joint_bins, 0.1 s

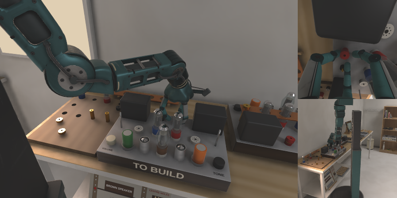R joints 72 16 75 19 -54 151, 248 -422 88, 1 -1 -100, -65 76 -1, 33, tips 0 -28 153, 20 11 152, -21 12 152. Torso joints 835. Base. Camera -251 -203 497, 83 -19 -52, -21 -98 2

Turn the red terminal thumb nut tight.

130 130 125 129 128 126 52 128 129 128 128 128 128 128 128 128 128 128 128 128
